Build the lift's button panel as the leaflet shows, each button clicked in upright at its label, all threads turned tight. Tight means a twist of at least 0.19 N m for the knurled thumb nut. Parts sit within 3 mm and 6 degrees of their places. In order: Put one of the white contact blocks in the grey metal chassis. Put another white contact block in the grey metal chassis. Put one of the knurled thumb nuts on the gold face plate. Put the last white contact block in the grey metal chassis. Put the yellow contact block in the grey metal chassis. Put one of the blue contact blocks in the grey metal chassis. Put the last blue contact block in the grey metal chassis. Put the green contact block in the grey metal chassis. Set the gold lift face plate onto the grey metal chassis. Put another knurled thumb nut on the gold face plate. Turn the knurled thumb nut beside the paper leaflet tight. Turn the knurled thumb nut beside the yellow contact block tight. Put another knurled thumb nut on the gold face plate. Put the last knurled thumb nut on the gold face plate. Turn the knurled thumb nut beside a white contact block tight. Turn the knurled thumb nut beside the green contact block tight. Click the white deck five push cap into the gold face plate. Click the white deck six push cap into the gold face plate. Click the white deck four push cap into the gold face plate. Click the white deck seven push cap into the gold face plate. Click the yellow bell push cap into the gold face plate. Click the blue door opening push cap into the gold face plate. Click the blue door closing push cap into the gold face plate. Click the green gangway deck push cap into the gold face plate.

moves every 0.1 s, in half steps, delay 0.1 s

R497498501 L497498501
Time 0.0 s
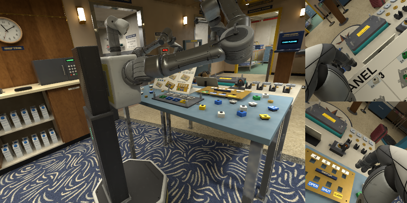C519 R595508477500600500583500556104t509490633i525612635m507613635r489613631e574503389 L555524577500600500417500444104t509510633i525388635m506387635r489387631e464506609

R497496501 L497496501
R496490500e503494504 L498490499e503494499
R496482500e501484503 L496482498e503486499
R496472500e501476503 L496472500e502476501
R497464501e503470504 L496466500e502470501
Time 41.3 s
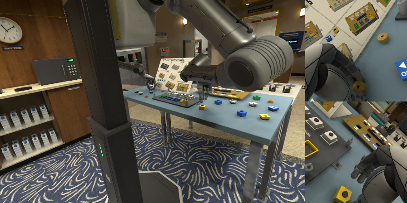C519 R565571446500600500557500582043t514521634i526581635m507580635r489543571e560514338 L490584579500600500402500479017t516467634i526434635m507434635r489454560e389498549

R497548498t500503500i500497500m500496500 Lt496481494
R497548498t501507500i500493500m500493500e491512506 Lt496481494
R498534499t501509501i500491500m500490500e495508507 Lt496481494
R501516498t502510501i500490500 Lt496481494
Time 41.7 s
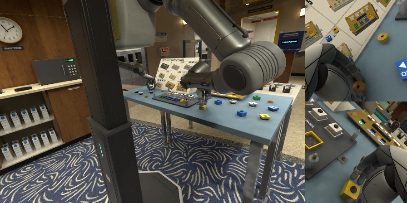C519 R565581447500600500556500583033t514526634i526576635m507575636r489543571e557517338 L490584579500600500402500479017t516467634i526434635m507434635r489454560e389498549

Rt501505500i500495500m500494500 Lt496481494
Ri500499500m500497499 Lt496481494
Rt501512496i499496498m499494497r500500498 Lt496481494
Rt502520494i499492497m499491496r500500497 Lt496481494m500507498
R498486499t502522493i499490497m499490496r500500497 Lt495481494
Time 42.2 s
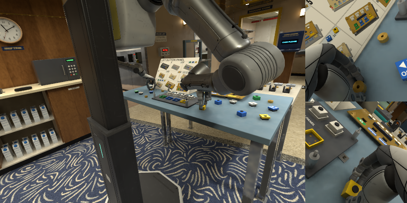C519 R565582447500600500556500583026t515529634i526571635m507571635r489543570e557517339 L490584579500600500402500479017t516467634i526434635m507434635r489454560e389498549

R498460499t502522493m500489496r500500497 Lt495481493
R500430510t502521494r500500497 Lt495481494m500507497
R500406527500502500500t502521494r500500497 Lt495481494
R501408557500506500500t502521494r500501497 Lt495481494
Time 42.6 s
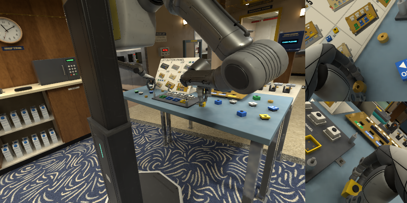C519 R565574447500600500557500582025t515530634i526571635m507571635r489543566e559516339 L490584579500600500402500479017t516467634i526434635m507434635r489454560e389498549

R502432590500510500500t502521494r500501497e534546610 Lt495481494
R496460615498514499500t502521494r500501497e524562642 Lt495481494
R488482624498516499500t502521494 Lt495481494
R460494601500518500500t502521494r500501498 Lt495481494
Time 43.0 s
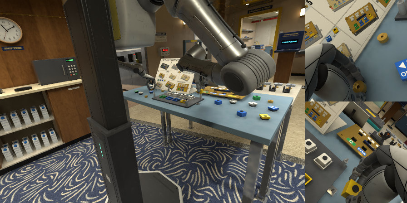C519 R565560464500600500562500578025t515530634i526571635m507571635r489545562e565524358 L490584579500600500402500479017t516467634i526434635m507434635r489454560e389498549

R420500554500518500500t502521494 Lt495481494
R401518508501516498500t502521494r500502499e428544539 Lt495481493
R410552482500512500500t502521494e431530497 Lt495481493
R440574477500508500500t502521494e447518477 Lt495481493
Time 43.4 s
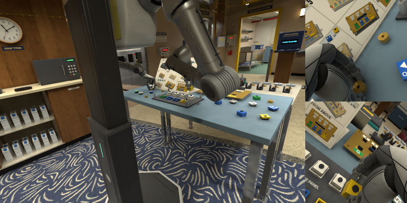C519 R550563477500600500572500569025t515530634i526571635m507571635r489546560e551536377 L489584579500600500402500479017t516467634i526434635m507434635r489454560e389498548

R473572486t502521494e470508476 Lt495481494
R493550493t502521493i498490497e490502486 Lt495481494
R500522497t502521493 Lt495481494
Rt502521494 Lt495481494
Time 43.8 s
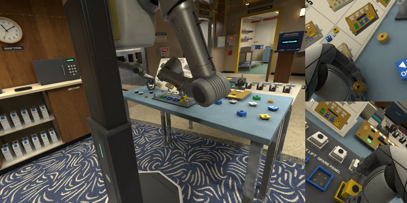C519 R544575475500600499574500568025t515530634i526571635m507571635r489547560e547537374 L490584579500600500402500479017t516468633i526434635m507434635r489454560e389498549

R500498497502500501500t502521494 Lt495481494
Rt502521494 Lt495481494
Rt502521494 Lt495481494
R501500498t502521494 Lt495481494
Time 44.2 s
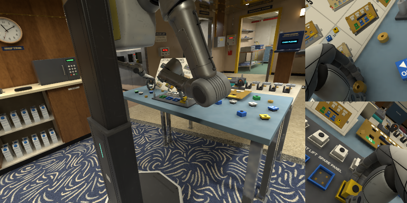C519 R544575475500600500574500568025t515530634i525571635m507571635r489547560e547537373 L490584579500600500402500479017t516468633i526434635m507434635r489454560e389498549

R503504500t502521494 Lt495481494
R502508501t501511497i499495499m499494498 Lt495481494
R501512498t500501500i500500501m500499500 Lt495481494
R500512497t500499500i500501500m500501500 Lt495481494
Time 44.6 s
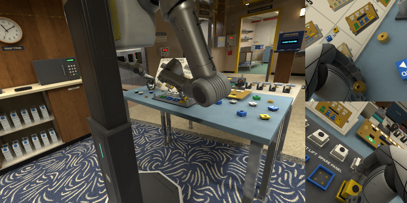C519 R544576476500600500574501568025t515530634i525571635m507571635r489547560e547537373 L490584579500600500402500479017t516468633i526434635m507434635r489454560e389498549

R500512497 Lt495481494
R500508497t500500499i500501499m500501499 Lt495481494
R500504497t500499500i500501500m500501500 Lt495481494
Rt499496500i500505500m500505500 Lt495481494
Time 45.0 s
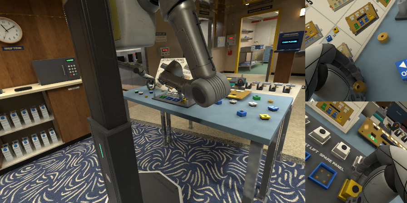C519 R544579476500600500574500568029t515527634i526573635m507573635r489547560e547537373 L490584579500600500402500479017t516468633i526434635m507434635r489454560e389498549

Rt499495500i500506500m500506500r500498505 Lt495481494
R500486497i500504500 Lt495481494
R500460497r500499506 Lt495481494
R517438493500502500500r500499506e519494508 Lt495481494
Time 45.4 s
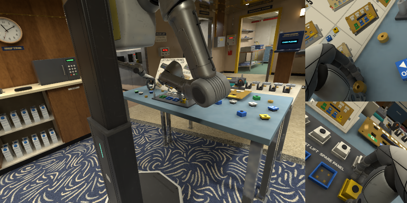C519 R544578476500600500574500568039t514523634i526578635m507578635r489545564e547537373 L490584579500600500402500479017t516468633i526434635m507434635r489454560e389498549

R549428483500508500500r500499505e533488502 Lt495481494
R585438474500514500500t500498500i500502500m500502500e543480489 Lt495481494
R609462467500518500500r500499502e543476477 Lt495481494
R624482463500522500500e546470469 Lt495481494
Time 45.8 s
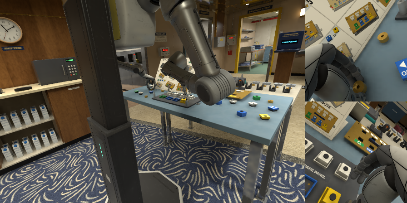C519 R553566473499600500577501564041t514522634i526579635m507579635r489544570e552535372 L490584579500600500402500479017t516468634i526434635m507434635r489454560e389498549

R627496463500522500500e543470467 Lt495481494
R624506463501522498500e539470469 Lt495481494
R619516464500522497500e531474473 Lt495481494
R598526469500518497500 Lt495481494
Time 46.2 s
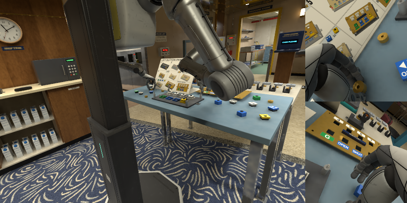C519 R579564466498600500586501551043t514521634i526580635m507581635r489543572e561529365 L490584579500600500402500479017t516468634i526434635m507434635r489454560e389498549

R567538479501512498500 Lt495481494
R534536487501506498500 Lt495481494
R512518494 Lt495481494
Lt495481494
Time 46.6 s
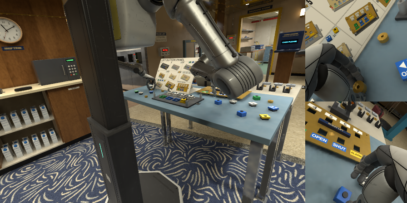C519 R594571462499600500590501543043t514521634i526580635m507581635r489543572e563527362 L490584579500600500402500479017t516468634i526434635m507434635r489454560e389498549

Lt495481494
Lt495481494
R497512498 Lt495481494
R496536499 Lt495481494
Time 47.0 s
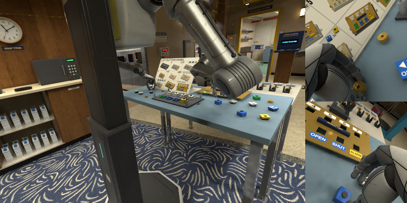C519 R594571461500600500590500543043t514521634i526580635m507581635r489543572e563527362 L490584579500600500402500479017t516468634i526434635m507434635r489454560e389498549

R496550499t501503500i500497500m500496500 Lt495481494
R498546499t501507500i500494500m500493500e491508506 Lt495481494
R498532499t502510500i500491500m500490500e497504505 Lt495481494
R500516497t502511500i500490500m500490500 Lt495481494
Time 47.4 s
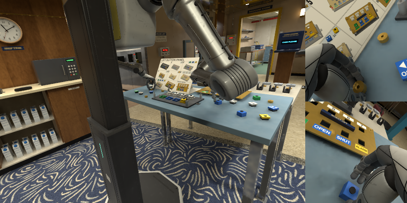C519 R594580462499600500590501543037t514524634i526577635m507577635r489543572e560528362 L490584579500600500402500479017t516468634i526434635m507434635r489454560e389498549

Ri500496500m500495500 Lt495481494
Rt500502499i500499500m499498499 Lt495481494
Rt501510497i499496498m499495497r500501497 Lt495481494
Rt501518494i498491497m499491496r500500497 Lt495481494
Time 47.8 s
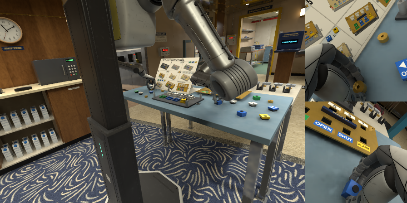C519 R594582462500600500590500543027t515529635i526572636m507572636r489543572e560529362 L490584579500600500402500479017t516468634i526434635m507434635r489454560e389498549

R500486497t502520494m500490496r500500497 Lt495481494
R498462499t502520494i499490497m500489496r500500497 Lt495481494
R489436505t501520494r500500497 Lt495481494
R470414511498496499500t501520494r500500497e518494516 Lt495481494
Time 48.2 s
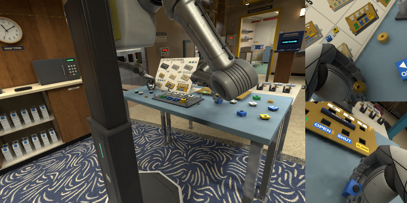C519 R593579462500600500590500543025t515530634i525571635m507571635r489543568e560528362 L490584579500600500402500479017t516468634i526434635m507434635r489454560e389498549

R443414521498492499500t501520494i499490498r500501497e512502528 Lt495481494
R415430533500488500500t501520494r500501497e498514540 Lt495481494
R394456542500486500500t501520494r500501497e482526553 Lt495481494
R386474546499484502500t501520494e473530559 Lt495481494
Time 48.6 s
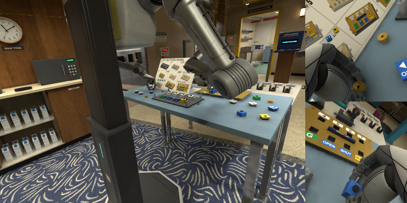C519 R583563466500600500588500547025t515530634i526571635m507571635r489544563e562529366 L490584579500600500402500479017t516468634i526434635m507434635r489454560e389498549

R383490547499482502500t501520494r500501498e466532562 Lt495481494
R383498547499482502500t501520494e461530561 Lt495481494
R384506545500484500500t501520494r500502499e457528560 Lt495481494
R385514544502484501500t501520494e453526555 Lt495481494
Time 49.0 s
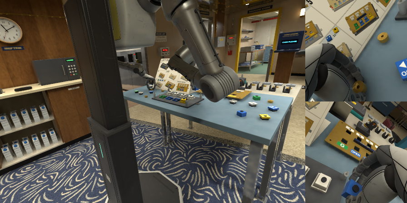C519 R560560476501600500582500557025t515530634i526571635m507571635r489545561e555535379 L490584579500600500402500479017t516468634i526434635m507434635r489454560e389498549

R395530540500484503500t501520494e455522546 Lt495481494
R408550535500486503500t501520494e458516534 Lt495481494
R433562526502490501500t501520494e468510517 Lt495481494
R463562510t501520494e483506500 Lt495481494
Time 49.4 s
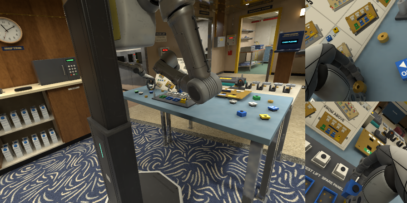C519 R538566485500600500575500566025t515530634i526571635m507571635r489547560e546540388 L489584579500600500402500479017t516468634i526434635m507434635r489454560e389498549

R488544499t501520494e492502494 Lt495481494
R501522496t501520494 Lt495481494
Rt501520494 Lt495481494
Rt501520494 Lt495481494
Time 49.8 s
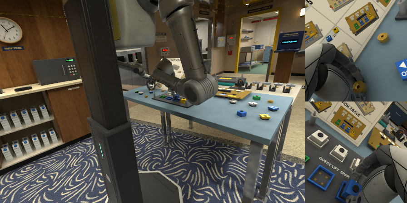C519 R533576487500600500574500567025t515530634i526571635m507571635r489547560e543541388 L490584579500600500402500479017t516468634i526434635m507434635r489454560e389498549

Rt501520494 Lt495481494
Rt501520494 Lt495481494
Rt501520494m499490497 Lt495481494
Rt501520494 Lt495481494
R501496498t501520494 Lt495481494
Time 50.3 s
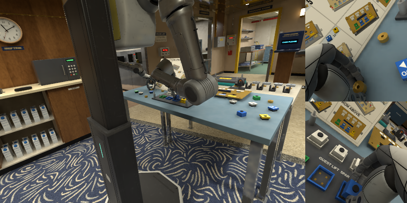C519 R533576487500600500574500567025t515530634i526571635m507571635r489547560e543541387 L490584579500600500402500479017t516468634i526434635m507434635r489454560e389498549

Rt501520494 Lt495481494
R500498497t501520494 Lt495481494
Rt501520494 Lt495481494
Rt501520494 Lt495481494m500507496
R500502497500498500500t501520494 Lt495481494
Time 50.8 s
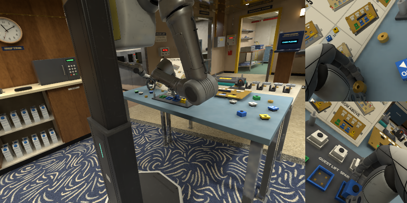C519 R533575487500600500574500567025t515530634i526571635m507571636r489547560e543541387 L490584579500600500402500479017t516468634i526434635m507434635r489454560e389498549

R500506497500496500500t501515496i499492498m500492497 Lt495481494
R500510497t500505499i500497499m500497499 Lt495481494m499507497
R500514497t500499500i500501500m500501500 Lt495481494
R500514497 Lt496481494
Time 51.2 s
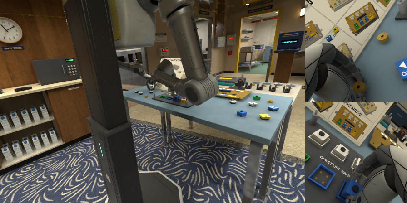C519 R533577487500600500573500568025t515529634i526571635m507571636r489547560e544540387 L490584579500600500402500479017t516468634i526434635m508434634r489454560e389498549

R500510497i500501500m500501500 Lt496481494
R500506497t500499500i500501500m500501500 Lt496481494
Rt500497500i500503500m500502500 Lt496481494
Rt499494500i500506500m500507499r500499503 Lt496481494
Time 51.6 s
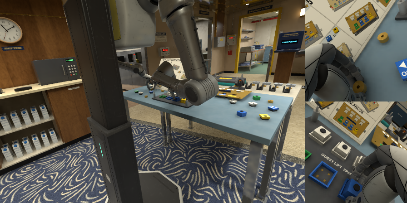C519 R533579487500600500573500568029t515528634i526574636m507574636r489547560e543541387 L490584579500600500402500479017t516468634i526434635m507434634r489454560e389498549

R500494497t499496500m499507499r500497506 Lt496481494
R500474497i499502500m499504500r500497507 Lt496481494i497511496
R503452495m500499500r500498507e507498510 Lt496481494
R521434478500504500500e518494498 Lt496481494
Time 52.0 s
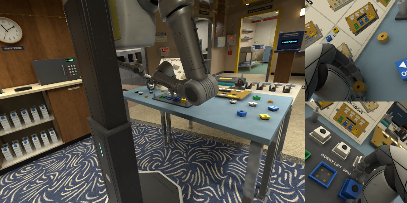C519 R533578487500600500573500568040t514523634i526579636m507580635r489544566e543541387 L490584579500600500402500479017t516468634i526434635m507434634r489454560e389498549

R544430455500508500500t500498500i500502500m500501500r500500503 Lt496481494
R568448433499512502500 Lt495481494m500507498
R581470418499514502500e533478426 Lt495481494
R589486409498516499500t500499500e537468411 Lt495481494
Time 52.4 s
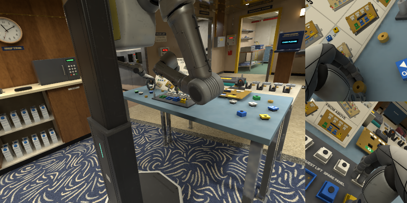C519 R541565480499600500576500565042t514522634i525580636m507580635r489543571e547539381 L490584580500600500402500479017t516468634i525434635m507434634r489454560e389498549

R589494409498516499500e535462407 Lt495481494
R589498409498516499500e531458404 Lt495481494
R588500411498516499500e527454407 Lt495481494
R589500409500516497500e523446406 Lt495481494
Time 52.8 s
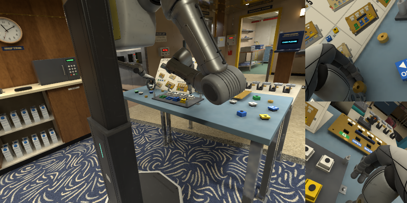C519 R559563461499600500583501556043t514521634i525581636m507581635r489544571e554531362 L490584579500600500402500479017t516468634i525434635m508434635r489454560e389498549

R589500409501516498500e522440407 Lt495481494i499511497
R588500408500516500500e520436414 Lt495481494
R589500409500518500500e515432420 Lt495481494
R589502409498518499500e512430425 Lt495481494
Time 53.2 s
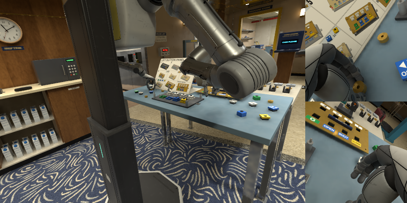C519 R580563441499600500589501545043t514521634i525581636m507581635r489544571e559515339 L490584579500600500402500479017t516468634i526434635m508434635r489454560e389498549

R589506409498516499500e509432433 Lt495481494
R584514413498516499500e505440442 Lt495481494
R576522421500514497500e501450454 Lt495481494
R555530443501510498500 Lt495481494
